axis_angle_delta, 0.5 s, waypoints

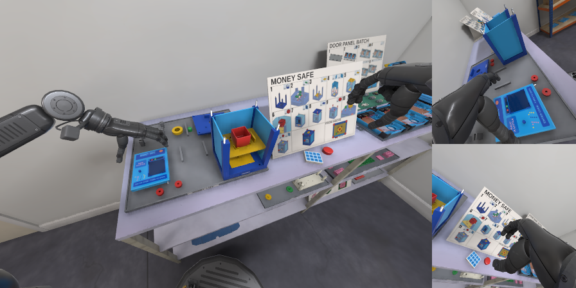R 500 -257 270, 28 -3 -96, 92 28 26, 58, tips 15 10 125, 24 83 125, 6 83 125, -10 40 66, -22 39 60. L 410 327 102, -10 -10 -99, -61 79 -1, 96, tips 14 28 114, 21 -121 114, 4 -122 115, -13 -123 111, -29 -119 90. Base. Head 12 38. Camera 153 18 472, 67 16 -73, 20 -98 -3

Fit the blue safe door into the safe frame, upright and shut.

right position: -0.1 -9.4 0.3; rotation: 0.17 -0.01 -0.98 34.9; gripper: 5.8; thumb: 0.0 0.0 0.0; index: 0.0 0.0 0.0; middle: 0.0 0.0 0.0; ring: 0.0 0.0 -0.1; little: 0.0 0.0 0.0
left position: -1.0 -0.2 -3.4; rotation: -0.05 0.21 -0.98 9.3; thumb: 0.1 0.4 -0.3; index: 0.0 -0.3 -0.2; middle: 0.0 -0.3 -0.2; ring: 0.0 -0.3 -0.2; little: -0.1 -0.2 -0.2
base: 0.0 0.0 0.0
